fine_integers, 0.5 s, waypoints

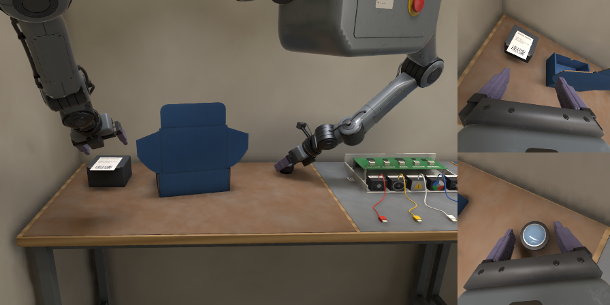R 415 -230 31, 73 14 -67, 18 -98 -1, 80. L 472 398 201, 63 -44 -64, -39 -89 23, 94. Base. Camera -525 666 522, 78 -53 -33, -56 -83 1
41457,-23017,3142,-27876,-2451,-12487,7999,47178,39751,20105,25197,-3906,10700,9400,0,0,0

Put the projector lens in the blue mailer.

41679,-23014,2110,-27952,-2426,-12459,7999,47182,39765,20114,25197,-3914,10689,9400,-20,-15,-2
